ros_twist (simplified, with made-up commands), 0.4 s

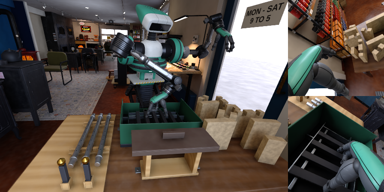R 445 -143 74, 17 -2 -98, -32 -95 -3, 71, tips 15 -12 123, 15 104 124, 6 44 75, -10 40 66, -21 39 60. L 352 363 426, 1 1 -100, -100 0 -1, 96, tips 15 12 123, 21 -106 124, 4 -106 125, -13 -107 122, -28 -104 102. Base. Camera 996 -485 455, -84 39 -38, 41 91 4

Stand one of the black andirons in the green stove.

right_twist: {linear: {x: 0.011, y: -0.021, z: 0.094}, angular: {x: 0.00, y: -0.01, z: 0.00}}
right_gripper: {position: 0.049}
right_thumb: {thumb_x: 0.000, thumb_y: 0.043, thumb_z: 0.003}
right_index: {index_x: -0.002, index_y: -0.039, index_z: 0.003}
right_middle: {middle_x: 0.000, middle_y: 0.000, middle_z: 0.000}
right_ring: {ring_x: 0.000, ring_y: 0.000, ring_z: 0.000}
right_little: {little_x: 0.000, little_y: 0.000, little_z: 0.000}
left_twist: {linear: {x: 0.000, y: 0.000, z: 0.000}, angular: {x: 0.00, y: 0.00, z: 0.00}}
left_gripper: {position: 0.096}
left_thumb: {thumb_x: 0.000, thumb_y: 0.000, thumb_z: 0.000}
left_index: {index_x: 0.000, index_y: 0.000, index_z: 0.000}
left_middle: {middle_x: 0.000, middle_y: 0.000, middle_z: 0.000}
left_ring: {ring_x: 0.000, ring_y: 0.000, ring_z: 0.000}
left_little: {little_x: 0.000, little_y: 0.000, little_z: 0.000}
cmd_vel: {linear: {x: 0.000, y: 0.000}, angular: {z: 0.000}}
